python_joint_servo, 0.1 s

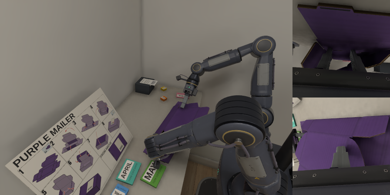R joints 12 15 15 106 15 53 -10, 439 -127 79, 10 59 -80, 7 -81 -58, 0. L joints -2 27 -12 110 44 59 52, 422 98 18, -1 -78 -62, 100 -1 0, 42. Torso joints 351. Base. Camera 261 641 628, 40 -74 -54, -88 -48 0
right.servo_j([0.214, 0.270, 0.257, 1.847, 0.257, 0.934, -0.168])
right.gripper.move(0.000)
left.servo_j([-0.029, 0.473, -0.202, 1.915, 0.762, 1.022, 0.907])
left.gripper.move(0.042)
torso.move(0.351)
base.move(0.000, 0.000, 0.000)

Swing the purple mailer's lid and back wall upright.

right.servo_j([0.224, 0.291, 0.254, 1.907, 0.252, 0.814, -0.217])
left.servo_j([-0.035, 0.484, -0.205, 1.920, 0.752, 0.999, 0.908])
torso.move(0.350)
